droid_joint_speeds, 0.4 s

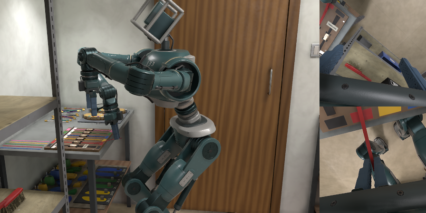R joints 101 10 -115 117 -82 58 -52, 274 17 51, -15 8 -99, -45 -89 0, 7. L joints 101 44 -84 113 -77 100 -110, 401 162 231, 0 0 -100, 0 100 0, 110. Torso joints 264. Base. Camera 582 1465 582, -33 -91 -26, -94 34 0

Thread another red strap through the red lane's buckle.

[-0.02, 0.00, -0.06, -0.04, -0.07, -0.01, -0.01, 0.93, 0.00, 0.00, 0.00, 0.00, 0.00, 0.00, 0.00, 0.00, 0.000, 0.000, 0.000, 0.000]
